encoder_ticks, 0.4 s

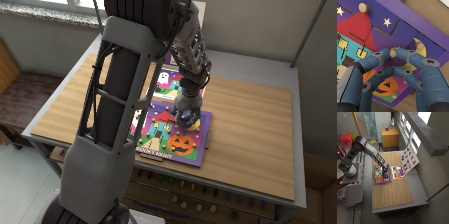R joints 14 34 116 6 34 39, 709 -101 929, -6 7 -100, 53 -85 -9, 7, tips 18 -11 147, 18 12 146, -18 8 144, -18 -4 144. Torso joints 480. Base. Camera 156 -192 1677, 60 17 -78, 26 -97 -1
2207,2440,3369,2114,2432,2493,7,18,-11,147,18,12,146,-18,8,144,-18,-4,144,480,0,0,2048

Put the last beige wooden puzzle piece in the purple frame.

2194,2436,3401,2080,2363,2534,0,18,-2,143,18,-1,141,-18,1,141,-18,2,140,480,0,0,2048
